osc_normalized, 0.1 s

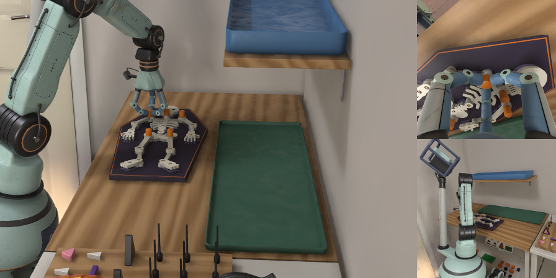R 277 344 37, 0 0 -100, 86 50 0, 12, tips 0 -14 131, 13 8 131, -12 7 131. Base. Camera 566 -1541 745, -5 92 -38, 100 6 1

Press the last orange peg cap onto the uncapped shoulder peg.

[0.003, 0.000, 0.011, 0.000, 0.000, 0.000, 1.00, 0.000, 0.000, 0.000, 0.000, 0.000, 0.000, 0.000, 0.000, 0.000, 0.000, 0.000, 0.000]
